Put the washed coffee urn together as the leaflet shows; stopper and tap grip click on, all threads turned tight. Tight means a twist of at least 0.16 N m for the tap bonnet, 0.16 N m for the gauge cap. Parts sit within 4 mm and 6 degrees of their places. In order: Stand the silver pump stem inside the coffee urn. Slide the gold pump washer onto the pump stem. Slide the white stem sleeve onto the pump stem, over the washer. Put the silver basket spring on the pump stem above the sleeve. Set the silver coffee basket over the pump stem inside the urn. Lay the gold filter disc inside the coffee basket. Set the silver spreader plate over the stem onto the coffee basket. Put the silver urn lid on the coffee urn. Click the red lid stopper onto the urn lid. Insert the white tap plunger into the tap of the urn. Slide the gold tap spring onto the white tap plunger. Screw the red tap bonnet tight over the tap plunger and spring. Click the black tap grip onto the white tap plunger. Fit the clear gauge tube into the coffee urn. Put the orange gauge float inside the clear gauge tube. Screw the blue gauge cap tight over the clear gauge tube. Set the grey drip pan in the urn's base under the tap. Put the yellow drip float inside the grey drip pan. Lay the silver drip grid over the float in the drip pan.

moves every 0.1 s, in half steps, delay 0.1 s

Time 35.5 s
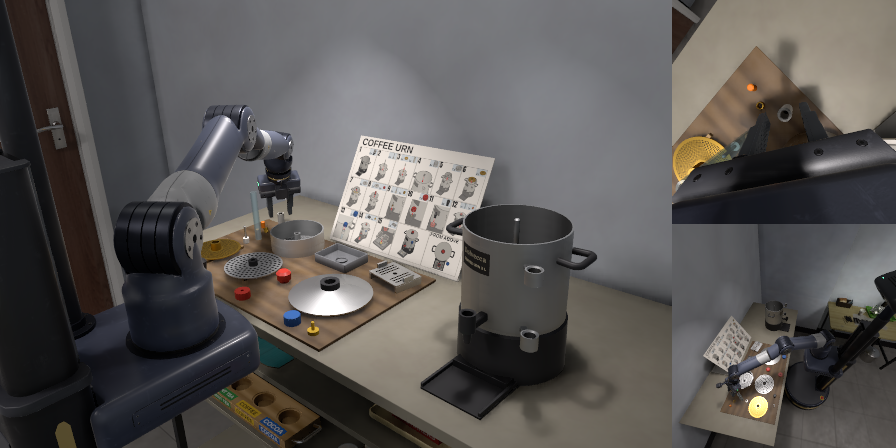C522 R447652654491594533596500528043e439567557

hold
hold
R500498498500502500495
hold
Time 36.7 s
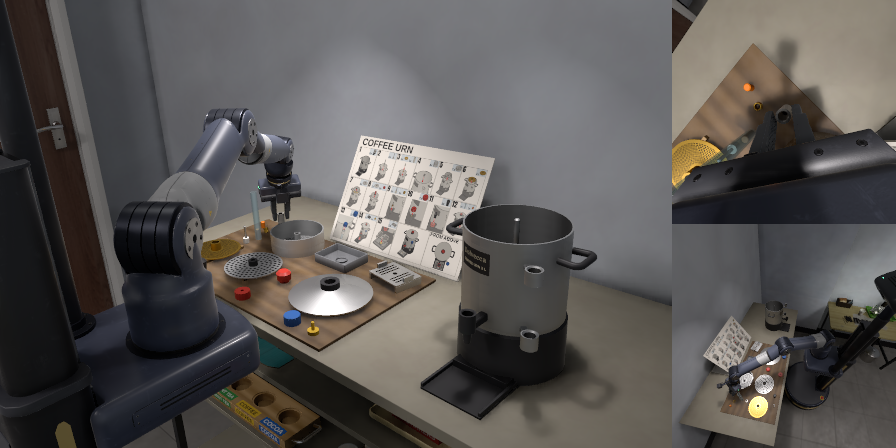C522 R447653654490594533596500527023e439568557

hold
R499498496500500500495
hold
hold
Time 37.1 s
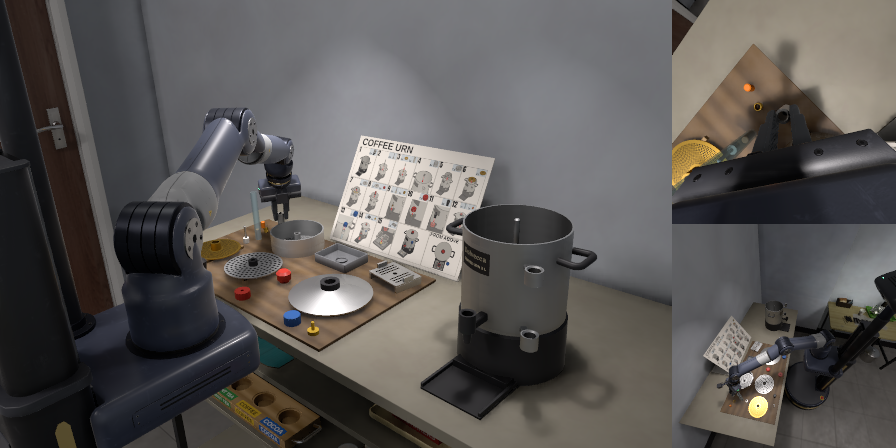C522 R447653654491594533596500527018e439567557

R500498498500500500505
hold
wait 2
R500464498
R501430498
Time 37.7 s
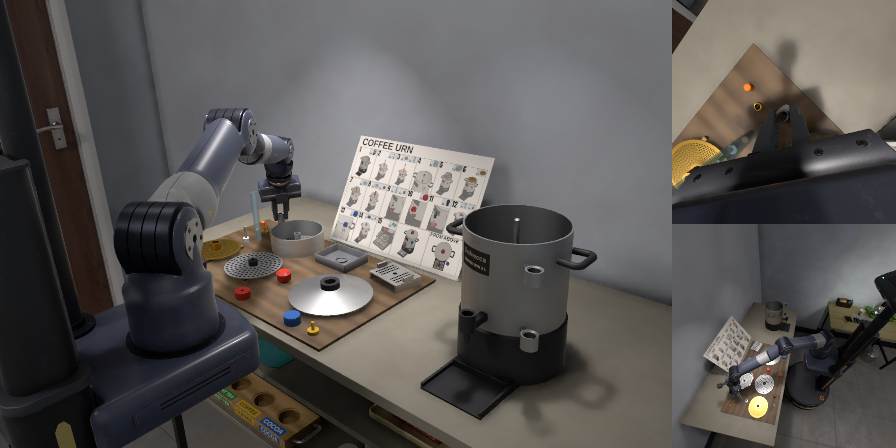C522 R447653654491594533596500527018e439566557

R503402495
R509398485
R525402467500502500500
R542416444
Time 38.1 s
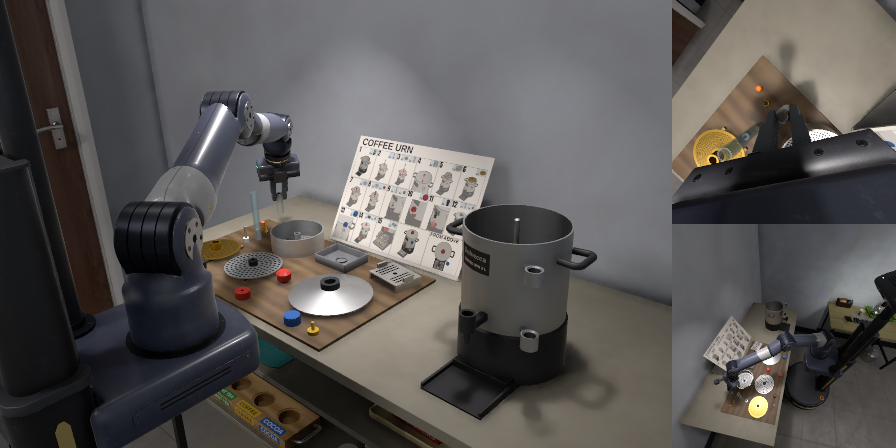C522 R447636653491594533596500527018e439557554

R556442424500504500500
R564460416
R567470413500504500500
R567472411498504499500
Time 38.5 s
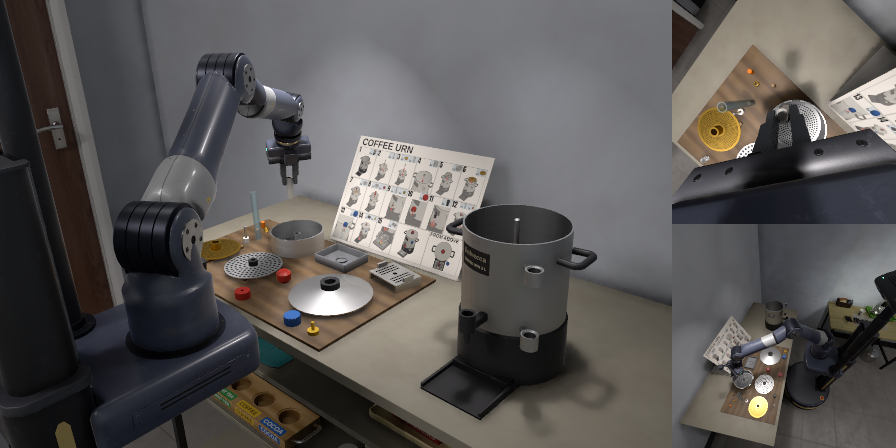C522 R459622639491594534597500524018e443537543

R567472411498504499500
R567470411500504500500
R567470411500504500500
R569470411500504500500
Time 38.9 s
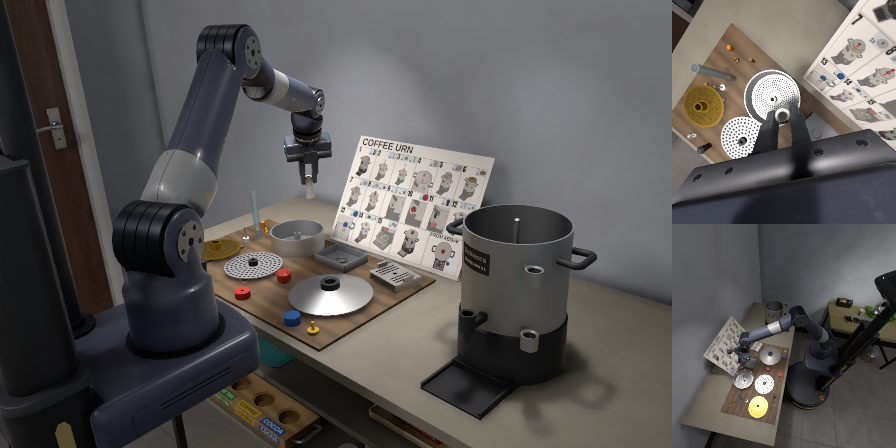C522 R473616621493594534598500521018e449524530

R567470411498504500500
R565472412498504500500
R565472414500504500500
R567472413500504500500
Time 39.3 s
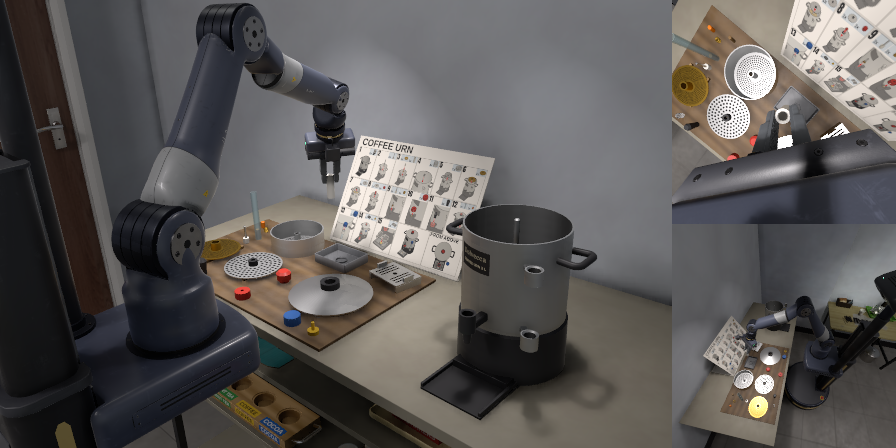C522 R488610602494594534598500518018e453516518

R567472413500504500500
R567472411500504500500
R565472414498504499500
R567470411498504499500
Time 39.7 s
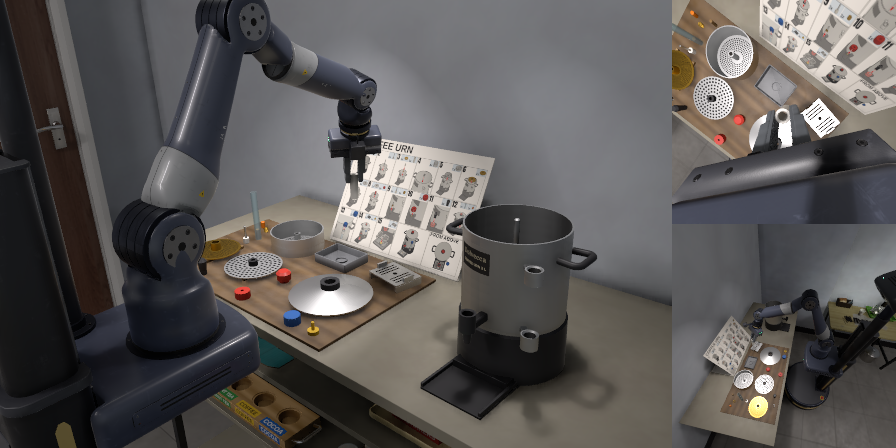C522 R504604581495594535599500515018e457510504

R567472411500504500500
R567472411500504500500
R567472413500504500500
R564472416500504500500
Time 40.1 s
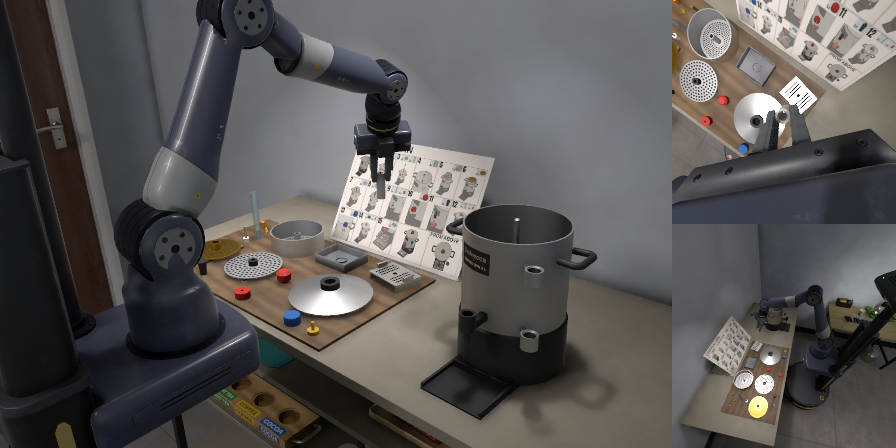C522 R519598562496594535599500512018e460508495

R567472413498504500500
R566472416498504499500
R565474414500504498500
R564474416500504500500
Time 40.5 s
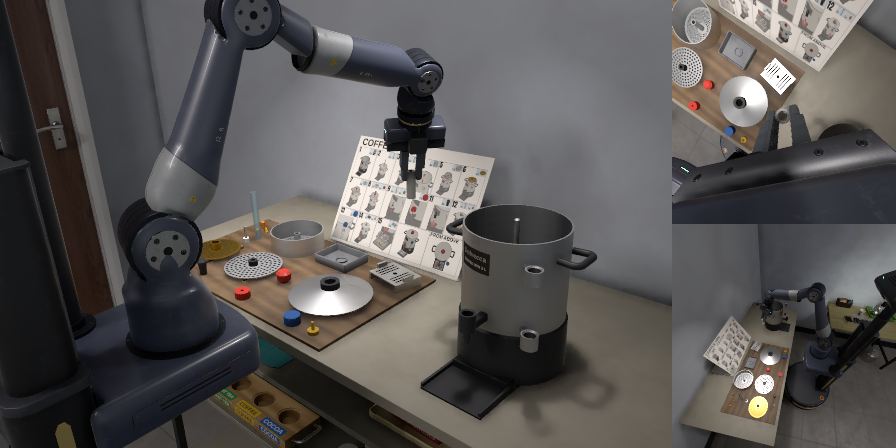C522 R534592543497594534600500509018e464508488

R566472416500504500500
R566472416500504500500
R563474414500504500500
R565472414500504500500
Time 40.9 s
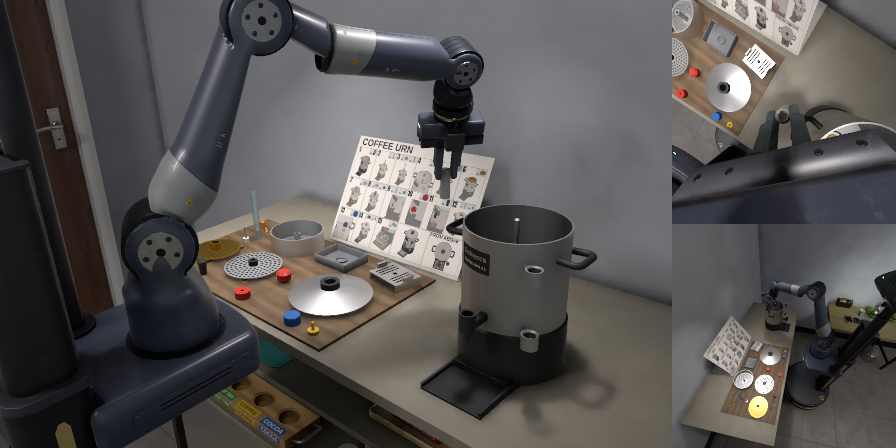C522 R546586527498594535600500507018e470510483

R566472416500504500500
R566474416
R562474419500504498500
R556478426500504498500
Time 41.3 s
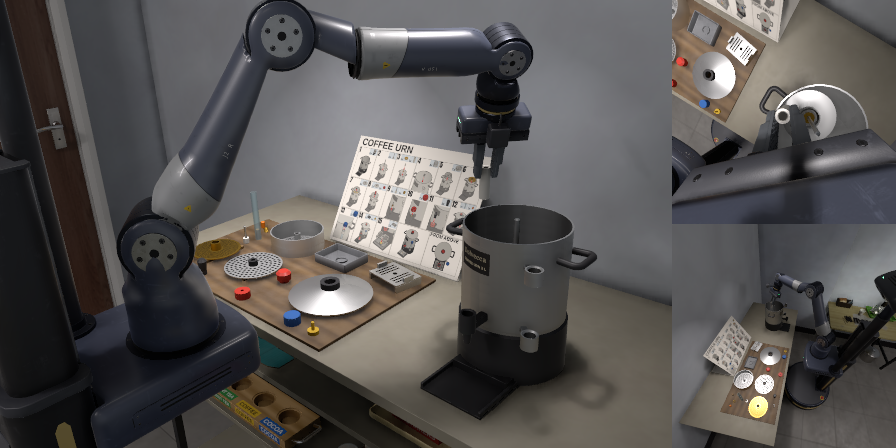C522 R563580506498594535600500504018e481517475

R542490444500504500500
R525506467
R511508485
R501502496
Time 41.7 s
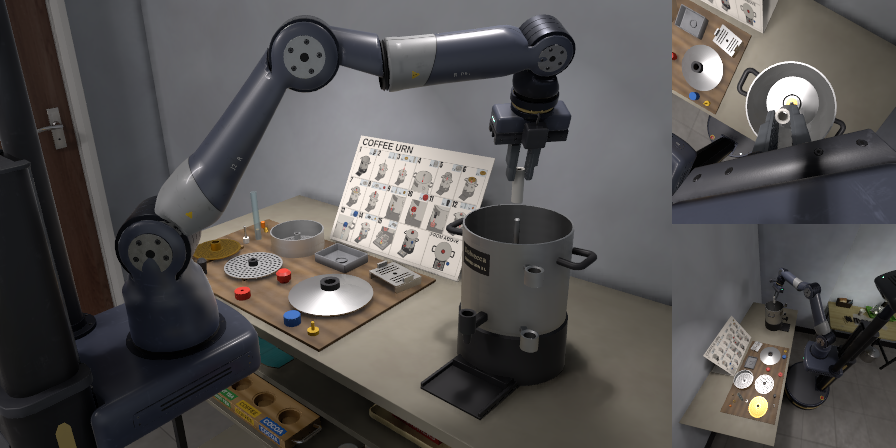C522 R571579495499594535600500502018e487522472

hold
hold
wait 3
R496500501
R495500503
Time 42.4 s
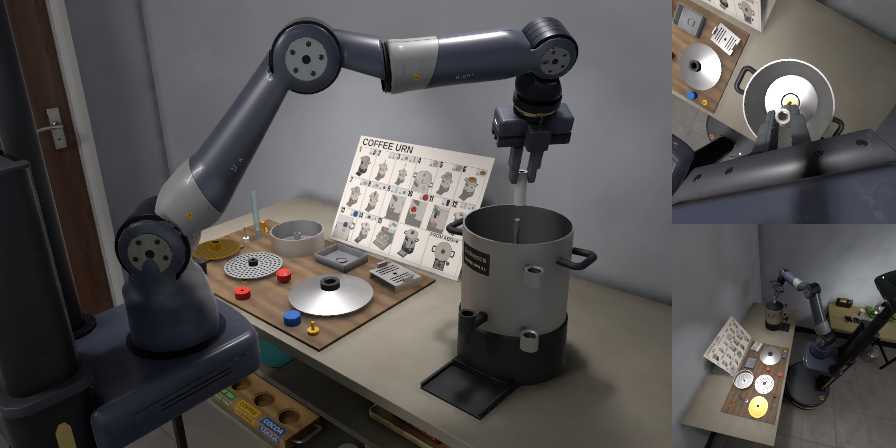C522 R571579495499594535600500502018e487522472

hold
hold
hold
R498516499
R498534499
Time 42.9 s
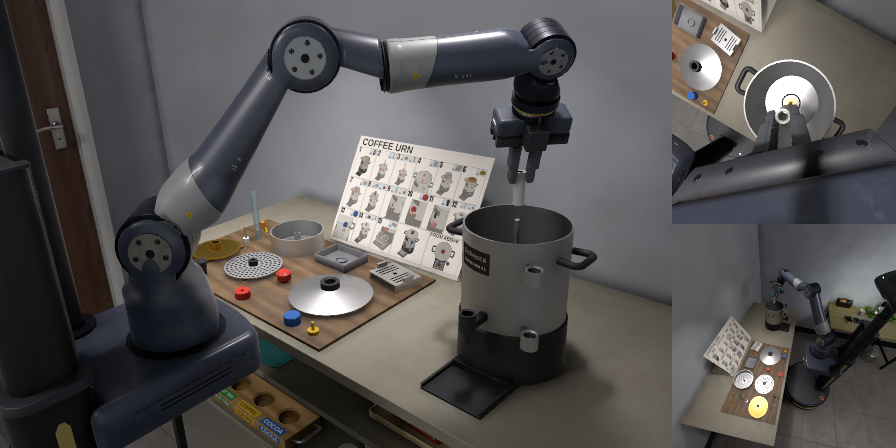C522 R571579496499594535600500502018e487521472

R498536499
R498528499
R498534499
R498546499
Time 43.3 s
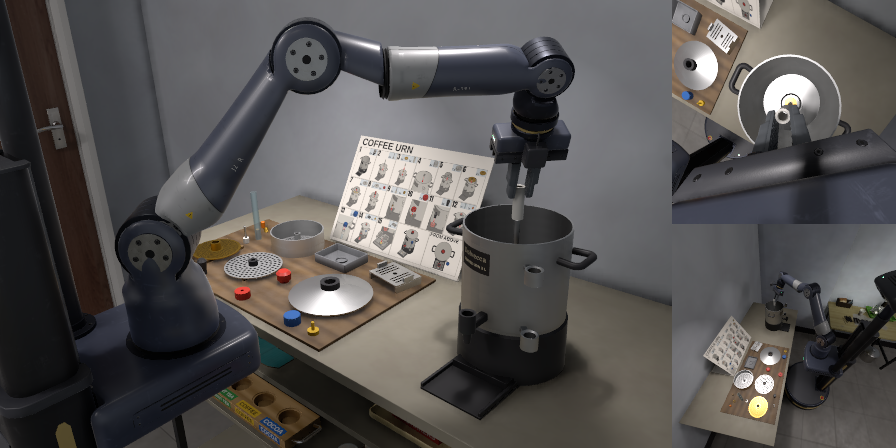C522 R571587495499594535600500502018e487522472

R498556500
R498562500
R498564499
R498564499
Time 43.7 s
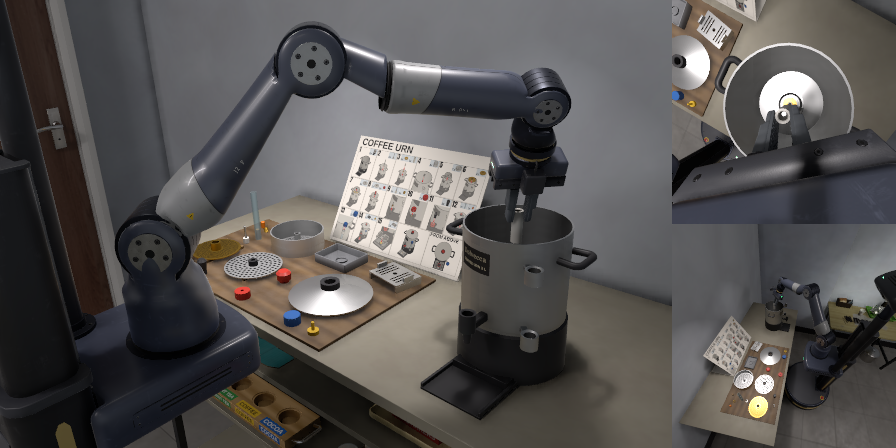C522 R571600496499594535600500502018e490525472

R498562499
R498558500
R498544500
R498528499
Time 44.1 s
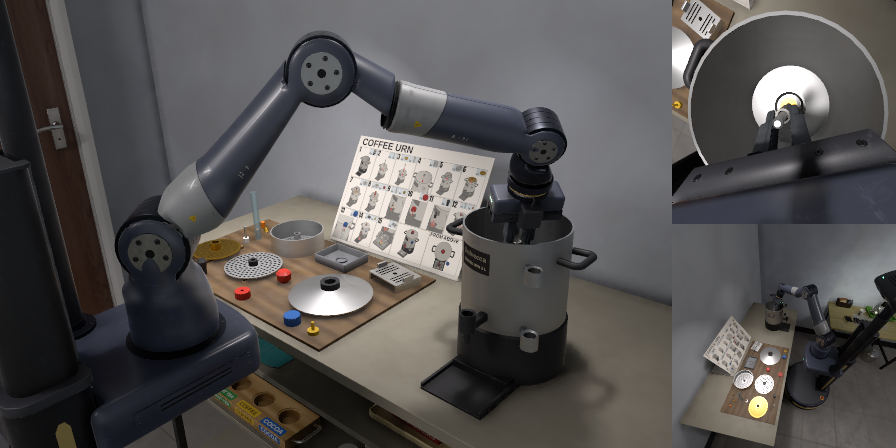C522 R571612495499594535600500502018e492527472

R498512499
hold
R498498500
hold
R498498500498500500517
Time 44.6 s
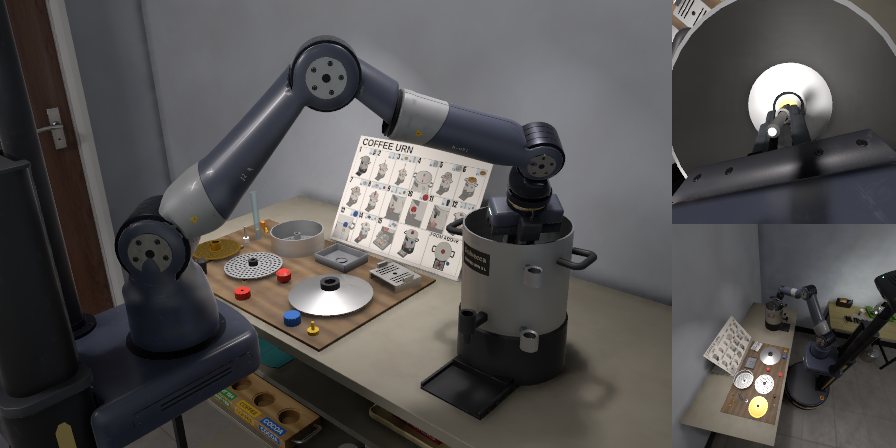C522 R571616495499594535600500502018e493528472

hold
hold
hold
hold
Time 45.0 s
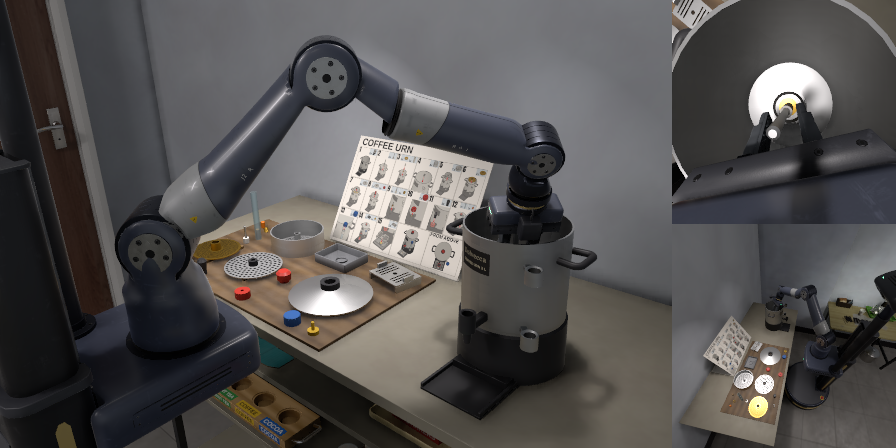C522 R571616496499594534600500502035e493528472

hold
R498468499
R498434499
R498408500
R498398500
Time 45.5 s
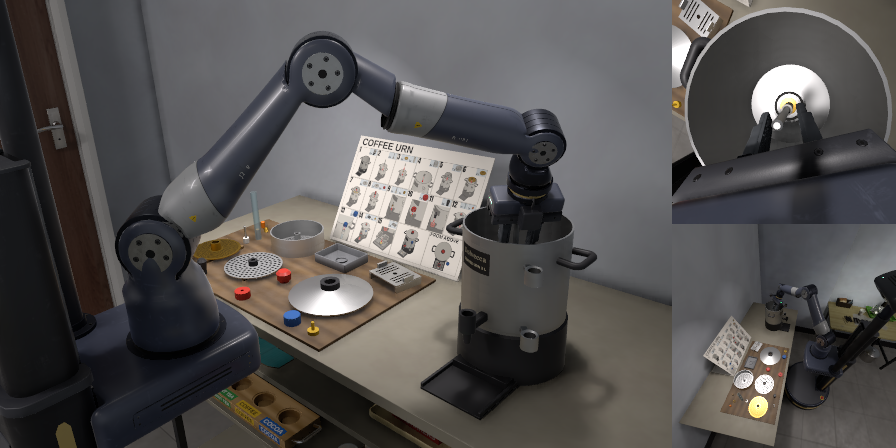C522 R571610495499594534600500502035e491526472

R491394504
R477408508500500498506
R444452522498500499500
R412502534496500499500
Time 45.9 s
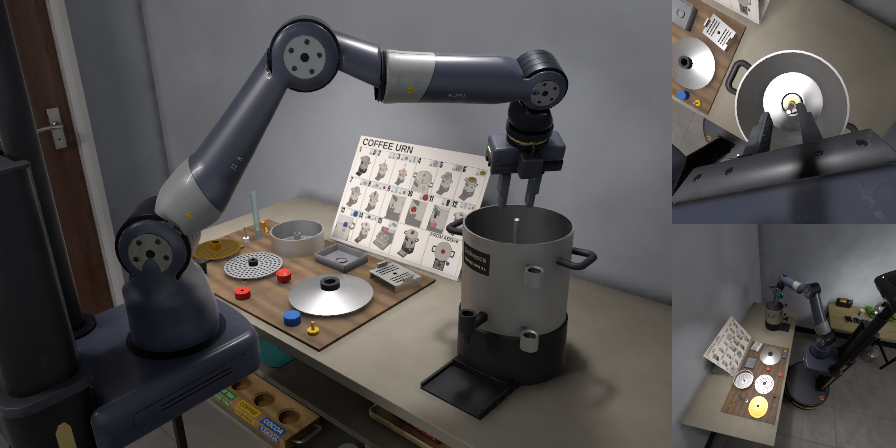C522 R569588496500594534600500502036e485520472

R396526538496500499500
R394528539496500501500
R396526538494500501500
R399528539494500501500
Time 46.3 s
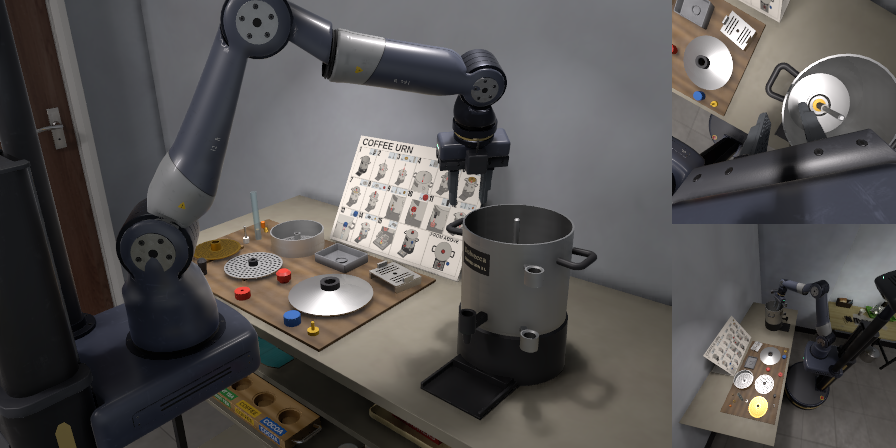C522 R548591504500595531600499501041e469508475

R397528540496500501500
R398528538496498499500
R398526538494498499500
R398526538494500501500
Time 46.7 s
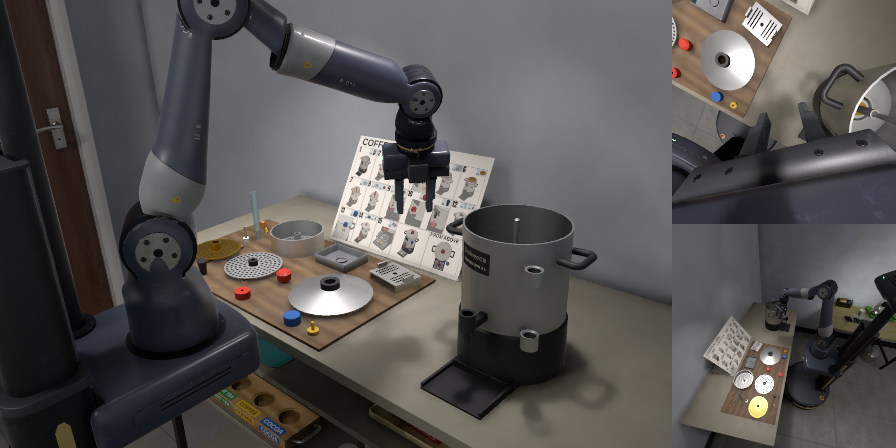C522 R523599514501596526600499502041e450501478

R400528539496500501500
R399528539496500501500
R399528539496500501500
R399528541496500501500
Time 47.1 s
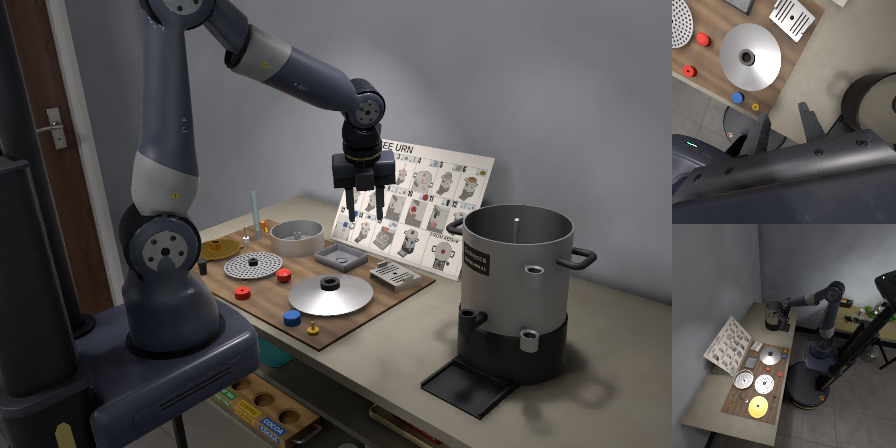C522 R501605523501597523600499502041e439498478

R399528543496500501500
R402528547494500501500
R405528550494498501500
R408528552496498501500
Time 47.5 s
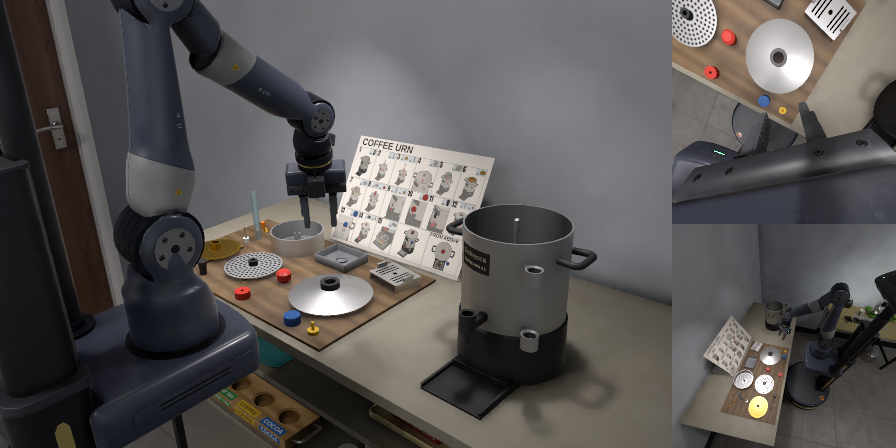C522 R481611532501598519600499501041e434498478

R408530554496500501500
R407530558496500501500
R411530563496500501500
R415530564496500501500
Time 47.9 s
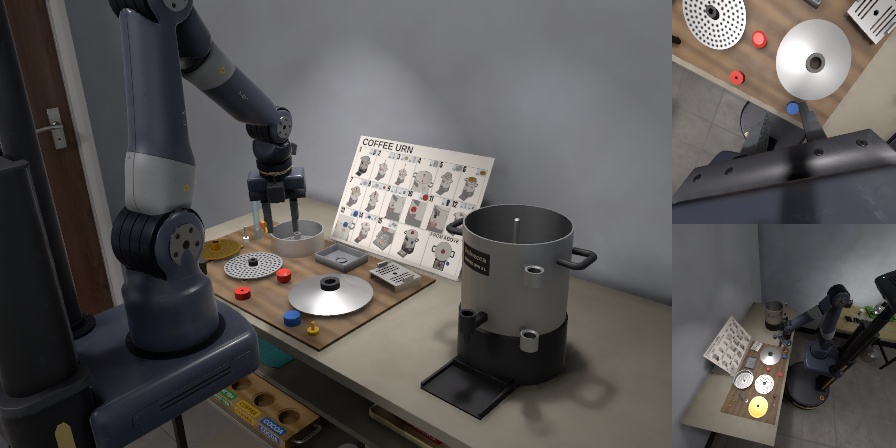C522 R458618545501599515600499502041e432499487

R413530567496500501500
R416530568
R415530573496500501500
R417530572496500501500
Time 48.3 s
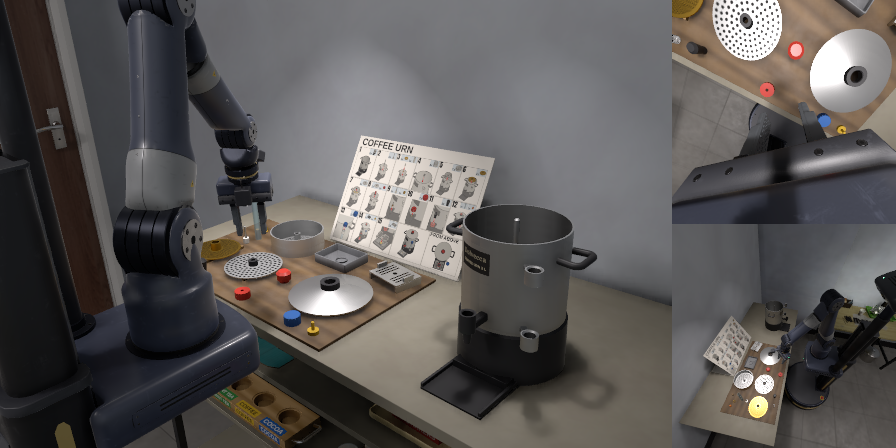C522 R440625560501599511600499502041e429503502

R419532572496500501500
R419532572497500503500
R419530572497500503500
R418530570496500501500
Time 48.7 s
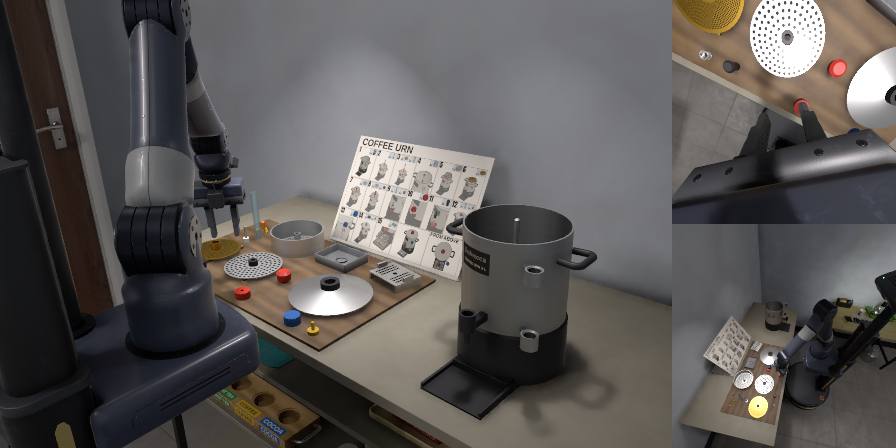C522 R424631573501600508600499502041e424508514

R420530569496500501500
R418530570496500501500
R421532565494500501500
R427538561494500501500
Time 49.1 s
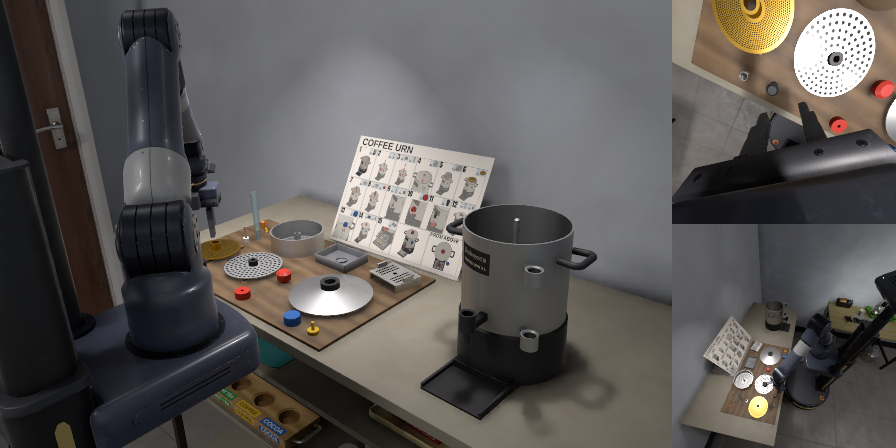C522 R405638589501600504600499502041e414519528

R441554552496500501500
R459564535
R478560518500500500500
R493546506
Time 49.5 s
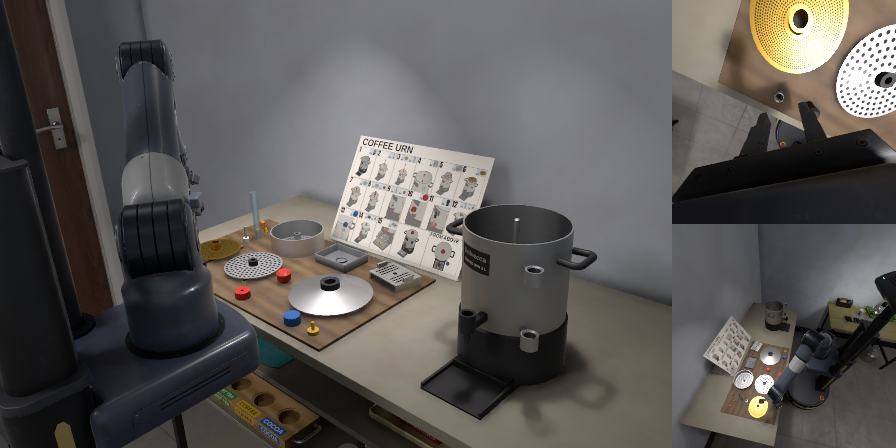C522 R392649600501600500600499502041e407533540

R500524500
hold
R501498498
hold
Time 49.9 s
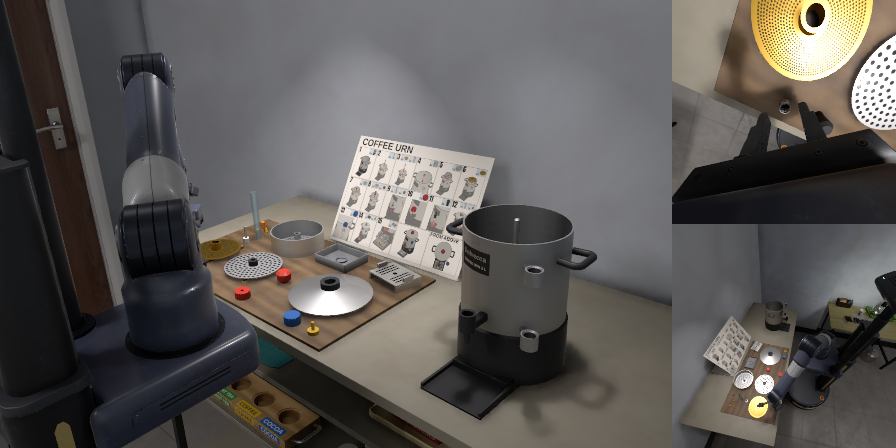C522 R391656601501600500600499502041e405537543

hold
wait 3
R503498497
hold
hold
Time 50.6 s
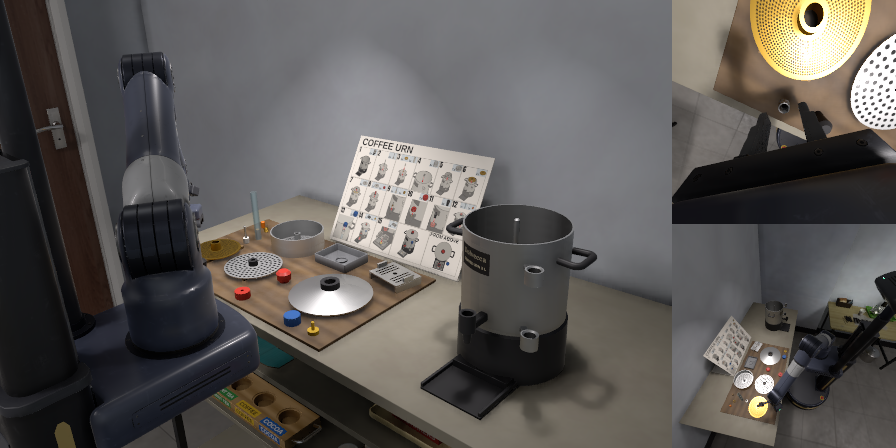C522 R391656601501600501600499502041e406537543

hold
R500516500
R500534500499500502500
R502534500
R501526498
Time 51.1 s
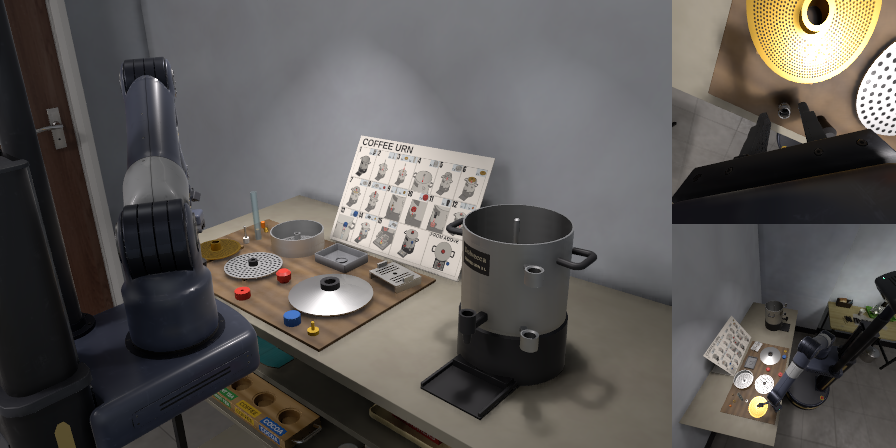C522 R391661601500600500600500502041e405541545

R500512498
hold
hold
R501498498500500500495
hold
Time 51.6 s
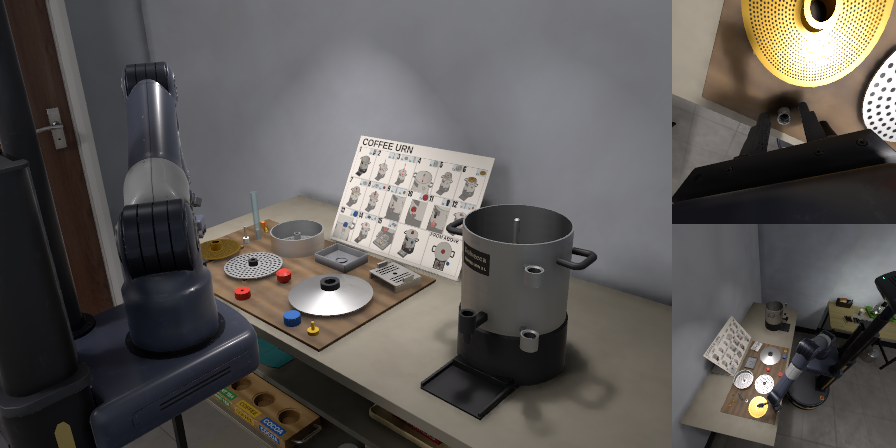C522 R391663601500600500600500502041e405542546

R501498498500500500495
hold
R500498498500500500495
hold
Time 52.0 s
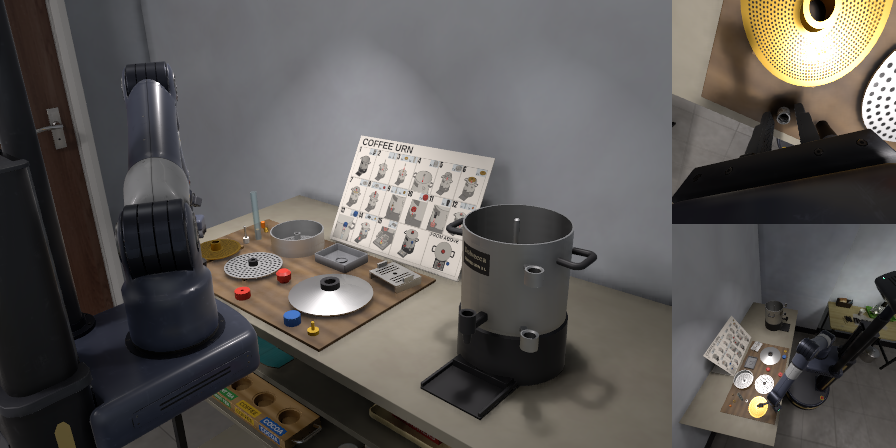C522 R391663601500600500600500502031e405542546

R500500498500500500495
hold
R502498500500500500495
hold
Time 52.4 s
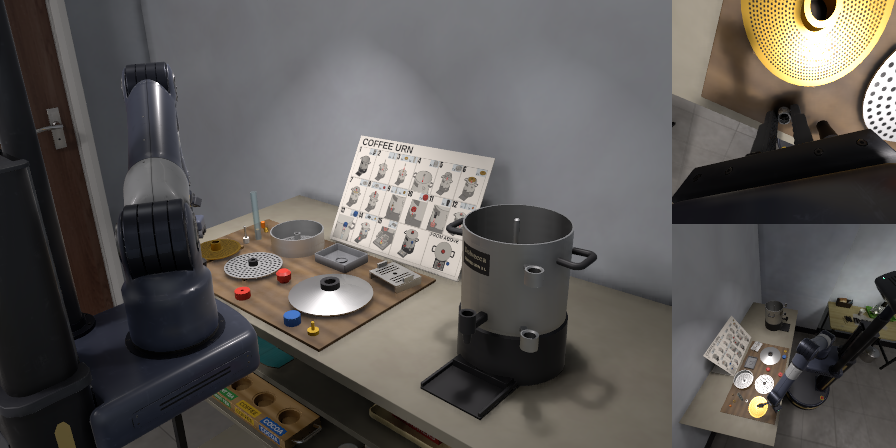C522 R391663601500600499600500502019e405542546

R501498498500500500495
hold
hold
hold
R502466500
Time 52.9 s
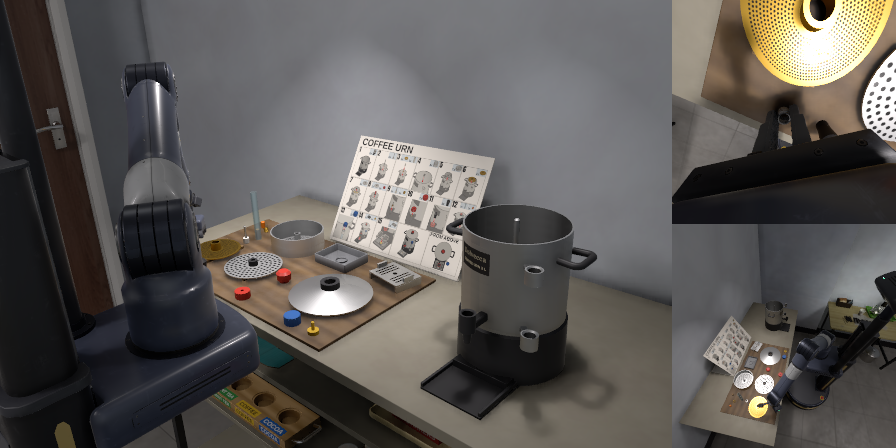C522 R391663601500600499600500502018e405542546

R503432497
R517408487
R535408477
R557418465500500500500
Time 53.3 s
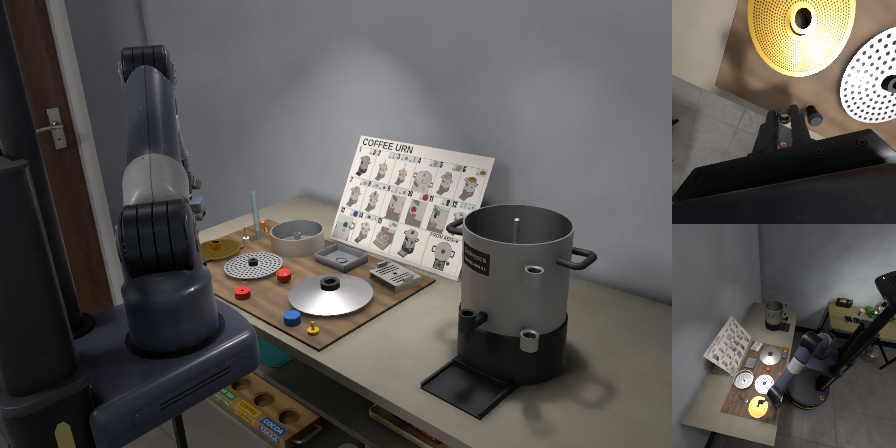C522 R394648600500600500600500502018e407534541

R575438455
R588454447
R593464444
R595470444
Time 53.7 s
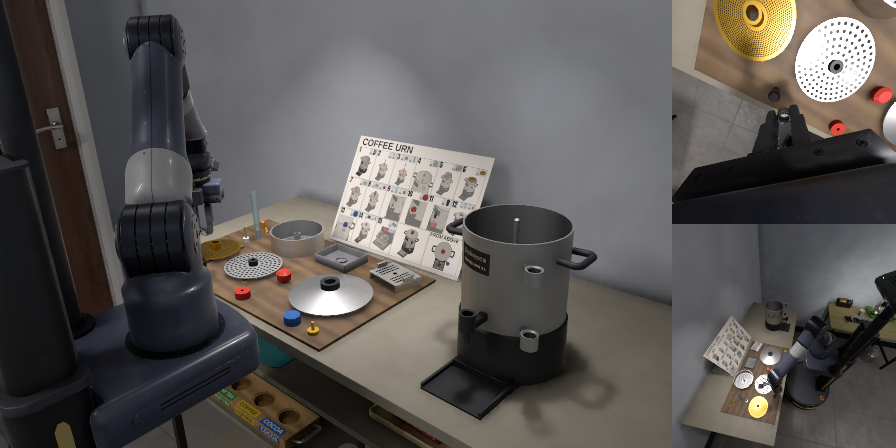C522 R413635588499600500600501502018e419518527

R595470444
R593470444
R593470442
R593470442
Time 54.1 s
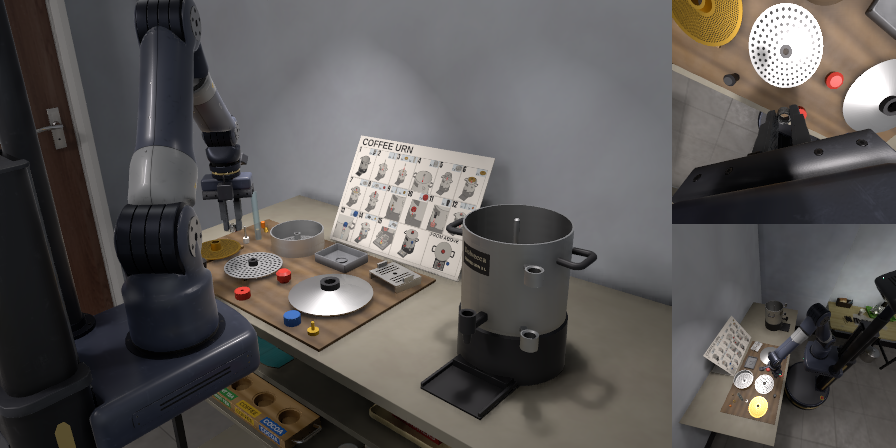C522 R431629578499600500600501502018e426512519

R593470444
R593470444
R593470444
R593470444
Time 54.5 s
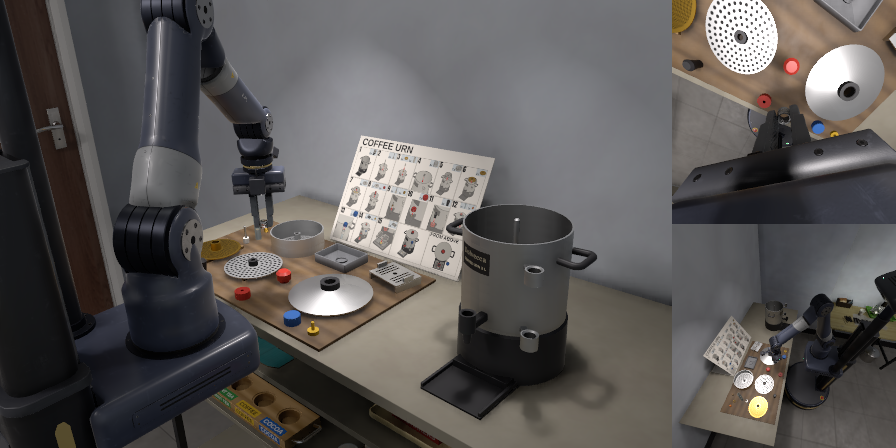C522 R452623566499600500600501502018e434506508

R593470444
R592472446
R596472445
R596470445
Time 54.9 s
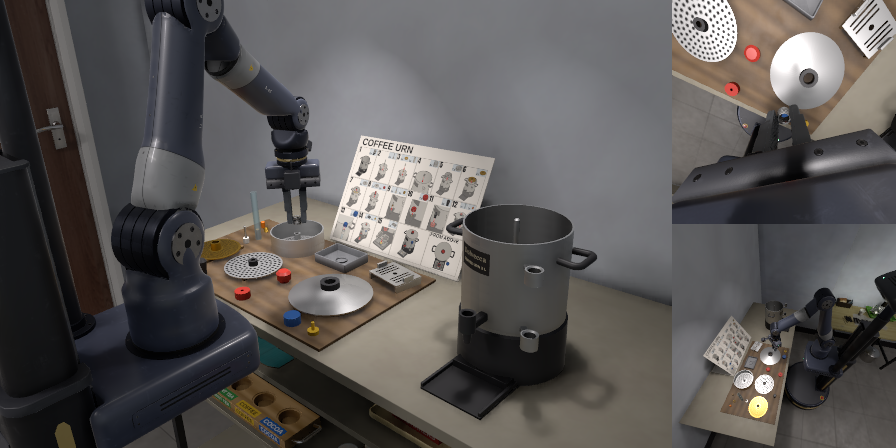C522 R475616552499600500600501502018e441503497

R594470446
R595470444
R593470444
R594470446
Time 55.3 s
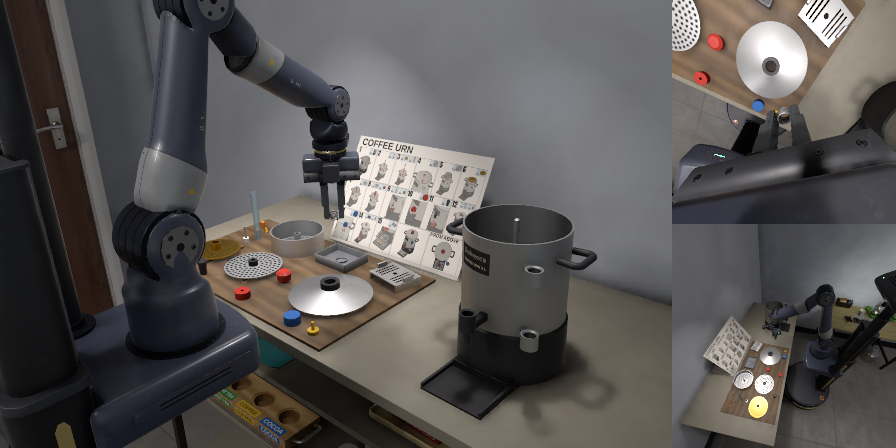C522 R492610541499600500600501502018e445502492

R596470445
R595470444
R593470444
R593472444500500500500
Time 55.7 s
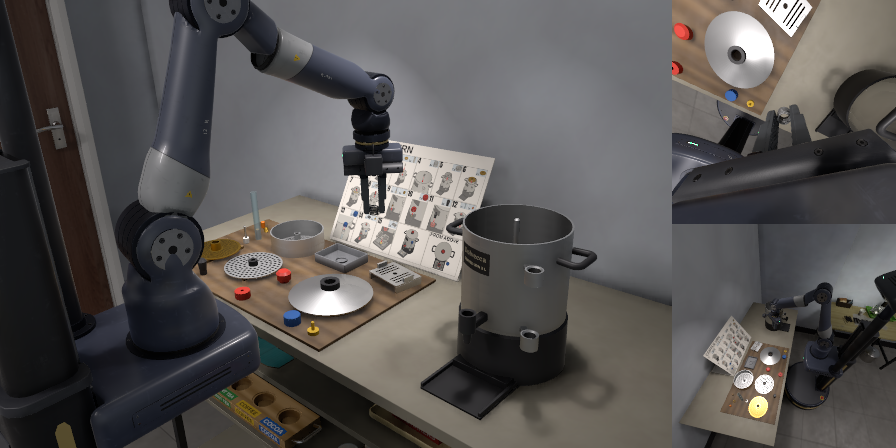C522 R516603528500600500600500502018e454504488

R592472446
R594472446
R595470444
R591470444
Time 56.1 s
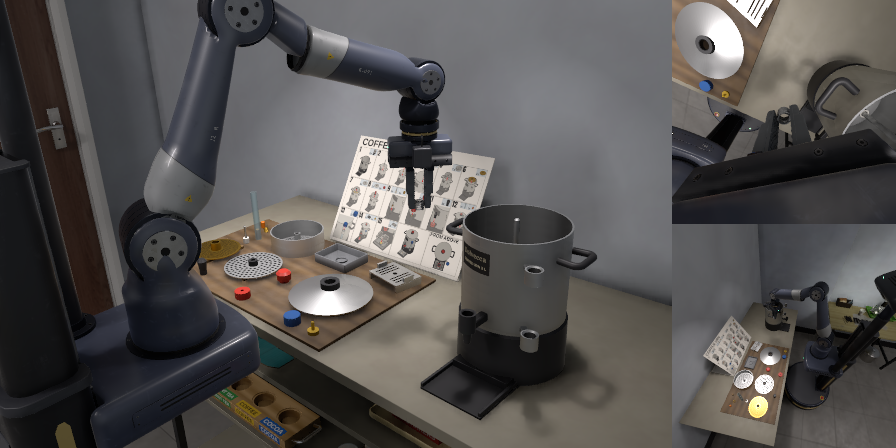C522 R536597516499600501600501502018e464507486

R592470446
R592472446
R593472444
R588472447
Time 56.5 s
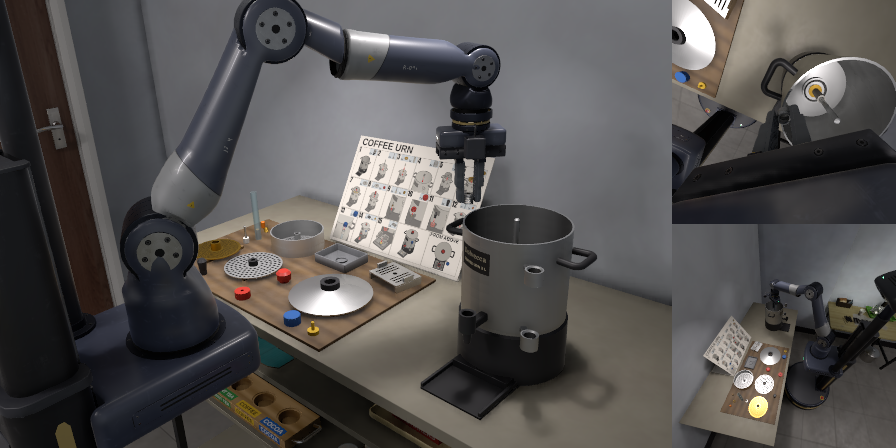C522 R554591505499600500600501502018e473512484

R579476454
R559490465
R535506477
R516506490
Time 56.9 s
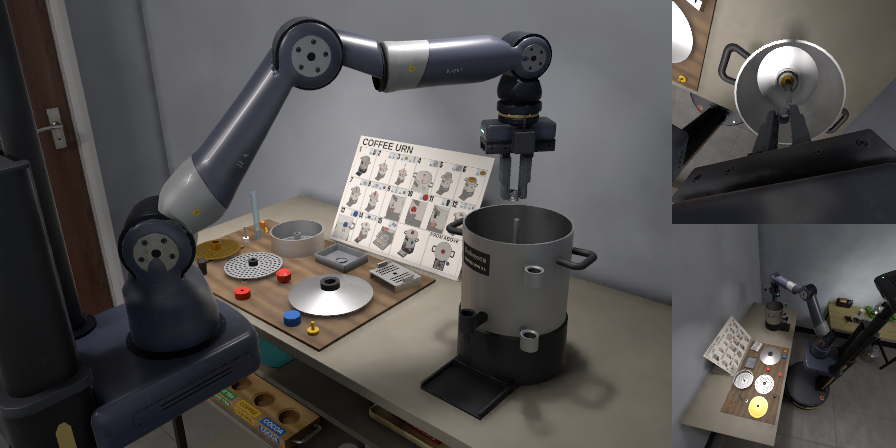C522 R570588496499600500600501502018e486522481

hold
hold
hold
hold
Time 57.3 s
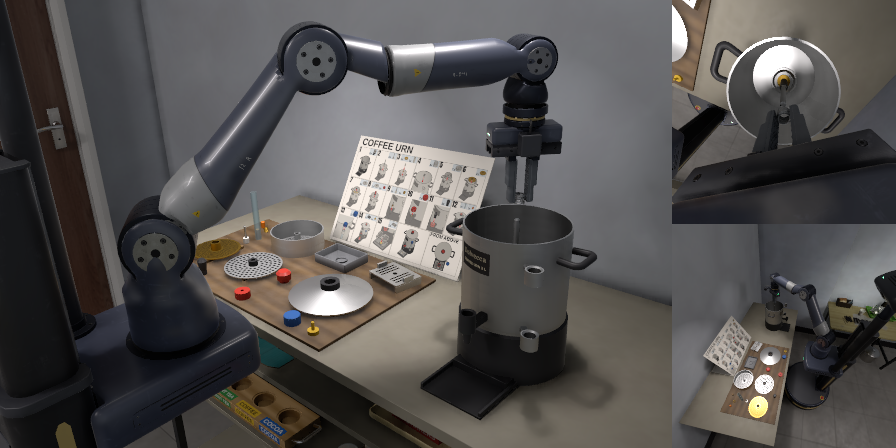C522 R571589496500600500600500502018e488524481

hold
R496498499
hold
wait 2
R496518499
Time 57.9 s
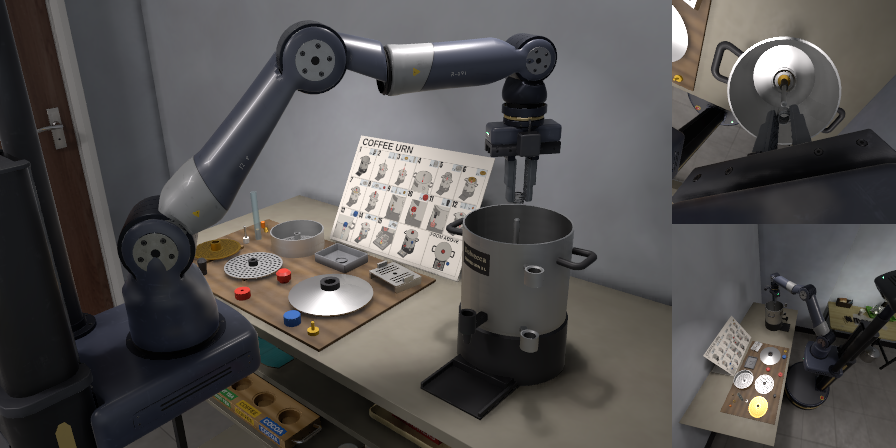C522 R571588496500600500600500502018e488523481

R496536499
R496536499
R498528499
R498530499
